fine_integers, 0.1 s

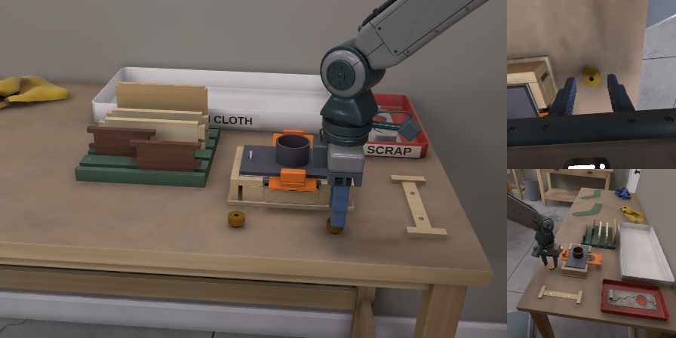R 473 83 41, 1 0 -100, -93 36 -1, 42. Camera -186 422 496, 84 -26 -47, -29 -96 2
47301,8350,4125,-17737,25813,-107,4161

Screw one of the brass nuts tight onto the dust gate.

47309,8305,2230,-17755,25808,-35,4161
